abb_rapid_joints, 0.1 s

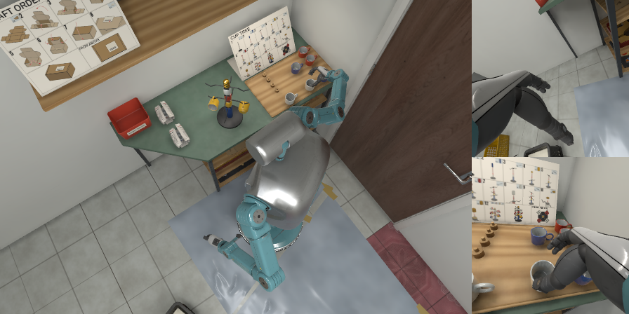R joints -31 35 72 58 86 -57 -22, 114 -739 876, 43 26 -86, 51 -86 0, 69, tips 15 5 124, 24 89 125, 7 89 126. L joints -46 33 1 108 6 -21 27, 189 360 734, 0 0 -100, -100 0 0, 96, tips 15 12 123, 21 -106 124, 4 -106 125. Torso joints 389. Base. Camera -56 476 2586, 19 -31 -93, -89 -46 -3
T_ROB_R: MoveAbsJ [-31.0,34.9,71.5,58.0,86.3,-57.0,-22.1], vmax, fine, tool0;
T_ROB_R: g_MoveTo 69.2;
T_ROB_R: Set_thumb [14.7,4.7,124.3];
T_ROB_R: Set_index [24.1,89.0,125.2];
T_ROB_R: Set_middle [6.6,88.8,125.5];
T_ROB_L: MoveAbsJ [-46.2,32.9,0.8,108.5,6.5,-21.1,26.8], vmax, fine, tool0;
T_ROB_L: g_MoveTo 96.0;
T_ROB_L: Set_thumb [15.2,12.0,123.1];
T_ROB_L: Set_index [21.2,-105.7,124.2];
T_ROB_L: Set_middle [4.1,-106.2,125.3];
Set_torso [389.1];
Set_base [0.0,0.0,0.0];

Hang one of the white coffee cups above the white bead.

T_ROB_R: MoveAbsJ [-31.1,34.9,71.4,58.2,86.1,-56.8,-21.9], vmax, fine, tool0;
T_ROB_R: g_MoveTo 69.7;
T_ROB_R: Set_thumb [14.8,4.3,124.3];
T_ROB_R: Set_index [24.0,89.2,125.2];
T_ROB_R: Set_middle [6.6,89.0,125.6];
T_ROB_L: Set_index [21.2,-105.6,124.3];
T_ROB_L: Set_middle [4.1,-106.1,125.3];
Set_base [0.0,-0.2,0.0];
